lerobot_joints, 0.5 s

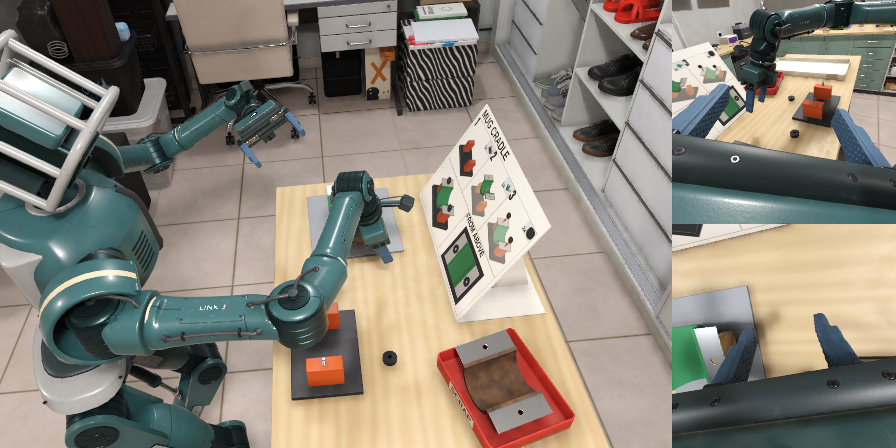R joints 93 30 -91 81 -101 77 68, 596 -128 117, 32 6 -95, -23 -96 -14, 62. L joints 39 44 -19 104 124 -64 110, 467 124 265, 11 -99 -7, -94 -8 -33, 110. Torso joints 380. Base. Camera 207 -893 997, 25 68 -69, 91 -41 -6
{"right_j1.pos": 92.5, "right_j2.pos": 29.5, "right_j3.pos": -90.5, "right_j4.pos": 81.4, "right_j5.pos": -100.6, "right_j6.pos": 76.9, "right_j7.pos": 67.9, "right_grip.pos": 56, "left_j1.pos": 38.6, "left_j2.pos": 43.6, "left_j3.pos": -19.3, "left_j4.pos": 104.2, "left_j5.pos": 123.9, "left_j6.pos": -63.7, "left_j7.pos": 110.2, "left_grip.pos": 100, "t1.pos": 379.7, "forward.pos": 0.0, "left.pos": 0.0, "turn_left.pos": 0.0}

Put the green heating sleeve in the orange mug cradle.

{"right_j1.pos": 93.1, "right_j2.pos": 15.3, "right_j3.pos": -90.7, "right_j4.pos": 79.2, "right_j5.pos": -102.5, "right_j6.pos": 77.2, "right_j7.pos": 84.3, "right_grip.pos": 56, "left_j1.pos": 38.6, "left_j2.pos": 43.6, "left_j3.pos": -19.3, "left_j4.pos": 104.2, "left_j5.pos": 123.9, "left_j6.pos": -63.6, "left_j7.pos": 110.2, "left_grip.pos": 100, "t1.pos": 379.4, "forward.pos": -0.1, "left.pos": 0.3, "turn_left.pos": 0.0}
